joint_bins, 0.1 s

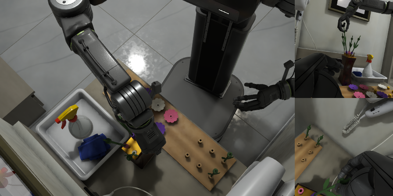R joints 91 13 -91 82 89 -68 -3, 523 49 1096, -4 -29 -96, 32 90 -28, 8, tips 14 32 103, 19 52 104, 3 53 103, -8 34 55, -17 33 50. L joints -56 13 22 116 122 -61 -60, 196 201 925, 15 -87 -47, -91 6 -40, 81, tips 13 11 103, 17 -89 104, 3 -90 106, -11 -90 102, -24 -88 86. Torso joints 831. Base. Camera 687 201 1912, -29 -25 -92, -52 85 -6

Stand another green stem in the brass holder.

128 128 128 128 128 128 128 0 128 128 128 128 128 128 128 128 128 128 128 128 128 128 128 128 128 128 128 128 128 128 255 128 128 128 128 128 128 128 128 128 128 128 128 128 128 128 128 128 128 128
